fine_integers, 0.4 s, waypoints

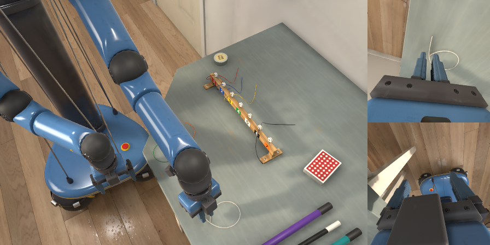R 515 99 752, 0 0 -100, 0 -100 0, 94. L 752 295 844, 16 3 -99, -26 97 -1, 16. Camera 1013 194 1676, -55 17 -82, 40 91 -8
51477,9941,75178,31413,0,-7,9400,75235,29467,84375,-3873,29557,150,1600

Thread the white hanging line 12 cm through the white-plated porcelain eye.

51494,9941,75172,31414,-1,-3,9400,73277,28911,81245,-3985,30436,127,1300
